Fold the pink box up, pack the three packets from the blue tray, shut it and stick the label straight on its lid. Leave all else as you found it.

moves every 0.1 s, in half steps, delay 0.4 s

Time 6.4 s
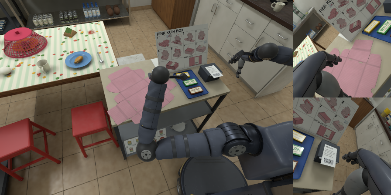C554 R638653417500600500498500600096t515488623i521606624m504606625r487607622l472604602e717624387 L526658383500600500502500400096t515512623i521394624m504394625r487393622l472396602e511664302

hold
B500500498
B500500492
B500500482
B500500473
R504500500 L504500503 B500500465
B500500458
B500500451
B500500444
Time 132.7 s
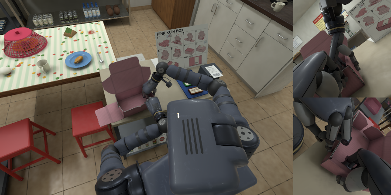C554 R519702400517598509413519454006t516541623i521562626m504562623r488561621l473560609e603655381 L520695383479579558526561425000t521457581i518458623m506457574r490460566l478461560e466702308

L507440528495496498500i499493502
L506454546492496497500i499495502e530470545
L508480549490496498500i499497501e518468542
L505496535495496498500i500501500e507476528
L502500514497498499500
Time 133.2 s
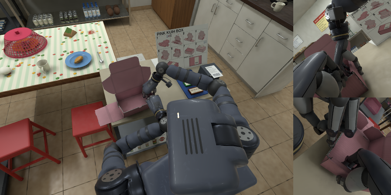C554 R519702400517598509413519454006t516541623i521562626m504561623r488561621l473560609e603655381 L521687382479580557527561425000t521456581i517454624m506457574r490460566l478461560e469702310

hold
hold
hold
hold
L499500498
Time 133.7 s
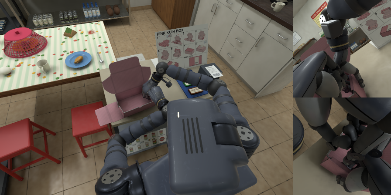C554 R519702400517598509413519454006t516541623i521562626m504561623r488561621l473560609e603655381 L522683390479583551530556423000t521456580i517452625m506457574r490460566l478461560e474695319

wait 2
L501516497500504500500
Rt502516494i500494498m500497499 L502532495500506500500
Rt502517493i500493498m500496499 L501534497
L500526500
L500522500
L498526501
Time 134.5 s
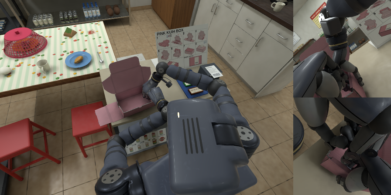C554 R519702400517598509413519454006t516541623i521562626m504561623r488561621l473560609e603655381 L523685390480583552529556422000t521456580i517452625m506457574r490460566l478461560e473696318

L497534504
L495540504
L496540506
Li501505499
L494538510i501509497
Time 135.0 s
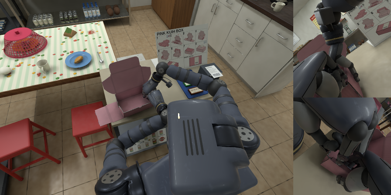C554 R519702400517598509413519455005t515541623i521562626m504562624r487561621l473560609e603655381 L523689389481582554528558423000t521456580i517449626m506457574r490460566l478461560e472699315

Li502510497
Li501508498
Li502510497
hold
Rt505523489i499489497m501493497 L493524508i502511496
